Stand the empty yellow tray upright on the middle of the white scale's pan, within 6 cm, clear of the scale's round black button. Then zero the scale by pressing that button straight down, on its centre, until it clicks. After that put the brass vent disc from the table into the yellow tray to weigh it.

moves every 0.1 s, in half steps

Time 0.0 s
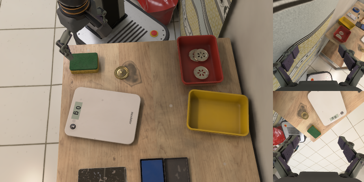C565 R466673364500600500432500426106e404586407 L560672489546554430426479436106e470616572

R500498502500500500497 L500498502
R506498502498498500500 L500500502
R518500501498496498489 L498502504
R542504498494492494500 L494504504500502502500
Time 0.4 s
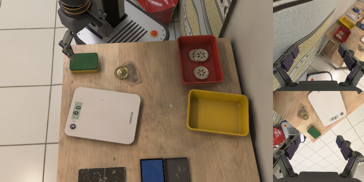C565 R467673364500600500433500425096e404589408 L560672488546554430426479436106e469616571

R570510497492486492487 L490508504502504504500
R600516496486480487500 L486510501502506506500
R628518493485474485483 L484512501504508508500
R644520492483472485500 L480514499504508510500
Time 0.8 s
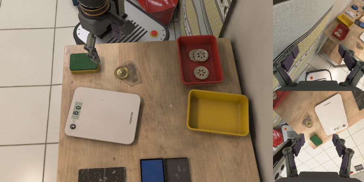C565 R482676363508600494442500419076e411615415 L558674488542557429425478438106e470616572

R654520492481470483483 L476516501504508510500
R656520492481470483500 L474518501504510512500
R654520492479470481484 L472518501504510512500
R652520492479470481500 L470518501504510512500
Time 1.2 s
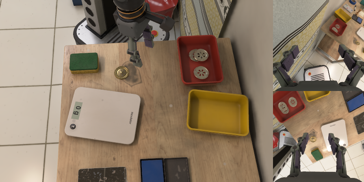C565 R506680361518597487455496411054e434634422 L554677488535561429424474441106e470616571

R652520492479468481484 L470516503504510510500
R652520492481468481500 L470516503504510510500
R653520490481468481485 L472514503504510510500
R648520492481470481500 L476512503504510510500
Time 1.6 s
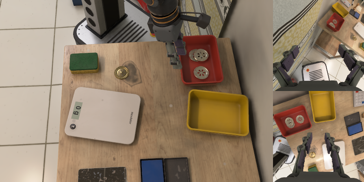C565 R530684359530594482471491405033e454639427 L549679488528564428422471444106e469616571

R644520492479470483489 L478510503504508508500
R632518493481474483500 L482508503502506506500
R614514495483476485500 L486506503502504506500
R580510495488484490500
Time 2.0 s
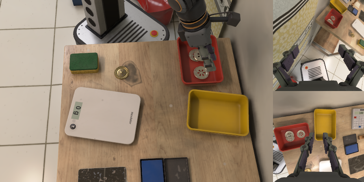C565 R550687358541589479484485403026e470638429 L547681488523566428422469446106e469616571

R546506498492490494500
hold
hold
hold
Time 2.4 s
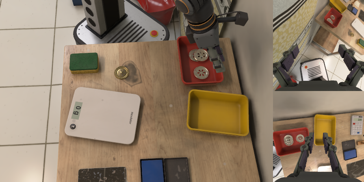C565 R555687358543588478486483403026e474636429 L546681488523566429422469446106e470616572

R498498502
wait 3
R498496504 L498498504
hold
hold
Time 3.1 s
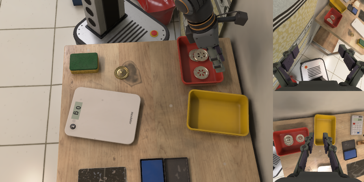C565 R554687358543588478486483403026e474637429 L546681488523566429422469446106e470616572

hold
hold
R500502502 L500502502
R498512502e500516498 L500514502e502518500
R498530502e500534498 L500532502e500534500
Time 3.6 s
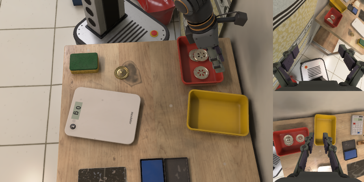C565 R554688358543588478486483403026e474637429 L546682488523566429422469446106e470617572

R498548502e500550500 L498550502e502552500
R500564502e500556500 L498564502e506560502
R500566500e500556500 L500566502e506562504
R500562502e500556500 L500562502e504562502
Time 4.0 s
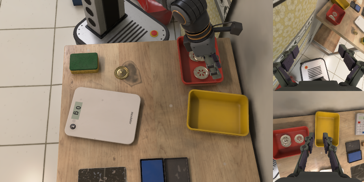C565 R554698358543588478486483402026e474645429 L546692488523566429422469446106e470625572

R500556502e500556500 L500560502e502560500
R500552502e500556500 L498554502e500558498
R498554502e500556500 L498556502e500558498
R498552502e500556500 L498552502e500558498
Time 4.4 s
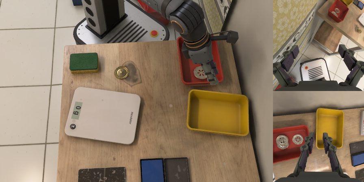C565 R554707358543588478486483403026e474654429 L546701488523566428422469446106e471634573

R500550502e500556500 L500552502e498556498
R500542502e500556498 L500542502e494554494
R500526502e500542498 L500528502e494538494
hold
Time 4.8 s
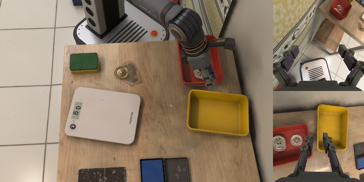C565 R554714358543588478486483403026e474663429 L546707488523566429422469446106e470642572

hold
hold
hold
R502506500
R506514498
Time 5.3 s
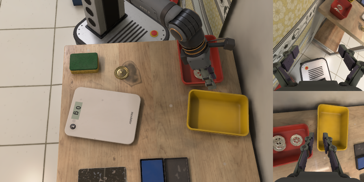C565 R554714358543588478486483403026e474664429 L546708488523566429422469446106e470643572

R514528495
R520540491
R524548489
R526552489
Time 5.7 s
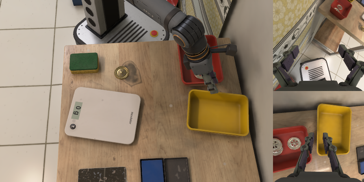C565 R557720356543588478486483402026e477661427 L546708488523566429422469446106e470643572

R524550491
R522544491
R518534493
R514526495
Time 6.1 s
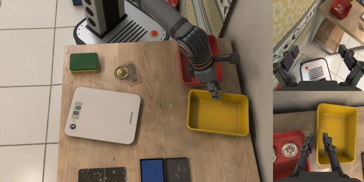C565 R561728354543588478486483402026e483657424 L546708488523566429422469446106e470643572

hold
R504506500
hold
R500498502500500498474
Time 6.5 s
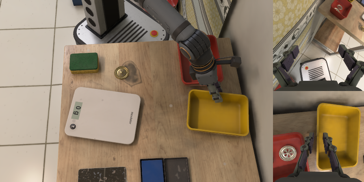C565 R562730354543588478486483402026e485654423 L546708488523566429422469446106e470643572

hold
hold
hold
R498498502
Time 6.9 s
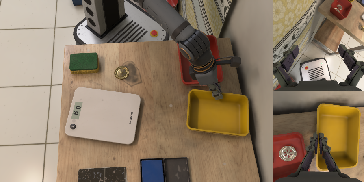C565 R562730354544587478486483402003e485654423 L546708488523566429422469446106e470643572

hold
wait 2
R498488502
R498476502
R498454502
